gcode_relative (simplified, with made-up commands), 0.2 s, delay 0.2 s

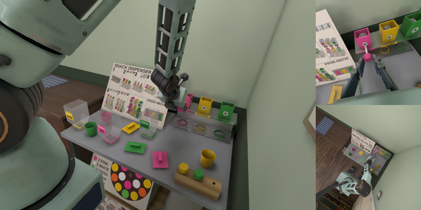R 586 -93 153, 71 0 -70, 0 -100 0, 30. Base. Camera -32 -270 506, 80 37 -48, 45 -89 5

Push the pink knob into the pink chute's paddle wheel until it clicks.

G91 G1 X4.8 Y0.0 Z0.1 A0.0 B0.0 C0.0 S0.6
